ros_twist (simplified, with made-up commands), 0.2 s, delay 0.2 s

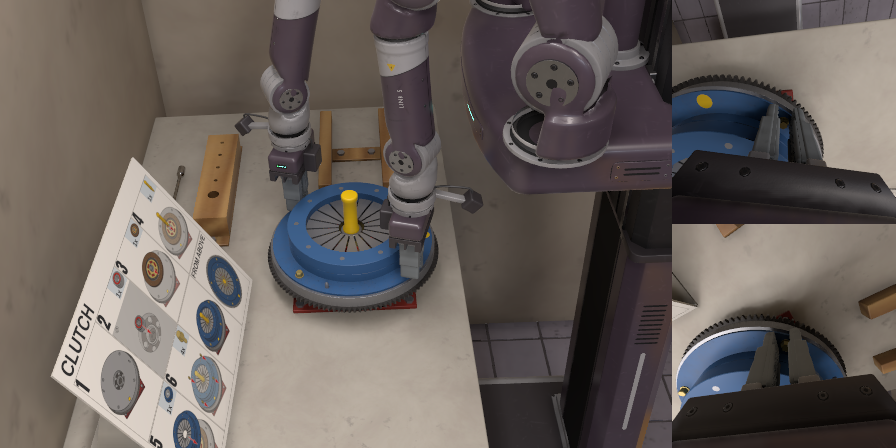R 421 -69 87, 0 -1 -100, -29 -96 1, 16. L 236 102 85, 0 -1 -100, 28 96 -1, 16. Base. Camera 298 1097 1023, 4 -76 -65, -100 0 -6

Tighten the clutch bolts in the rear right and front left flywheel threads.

right_twist: {linear: {x: -0.009, y: -0.016, z: 0.000}, angular: {x: 0.00, y: 0.01, z: -1.92}}
right_gripper: {position: 0.000}
left_twist: {linear: {x: 0.011, y: 0.013, z: 0.001}, angular: {x: 0.00, y: 0.00, z: -1.96}}
left_gripper: {position: 0.000}
cmd_vel: {linear: {x: 0.000, y: 0.000}, angular: {z: 0.00}}
